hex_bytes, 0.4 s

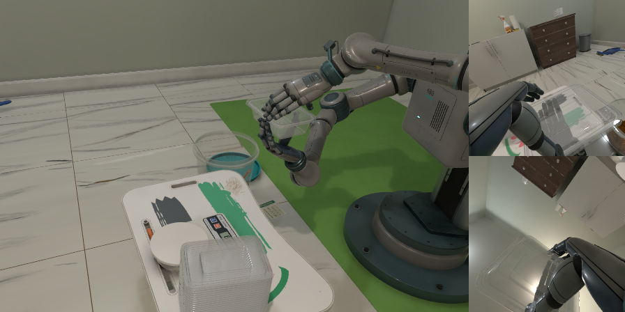R 147 446 928, -3 -100 6, -89 0 -45, 93, tips 15 -10 122, 21 101 120, 4 99 123, -12 101 121, -29 103 97. L 163 406 904, -19 92 34, 92 4 40, 93, tips 15 23 117, 21 -113 114, 4 -114 118, -12 -115 114, -29 -111 92. Camera 1002, 3 52 85, 100 -6 0

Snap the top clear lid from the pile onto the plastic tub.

8008008008008008002208008008008008008008008008008008008008008008008B77DD7C07F87457B40007FE7F37FA7FF8C184E8018B38238018B28328018A185A
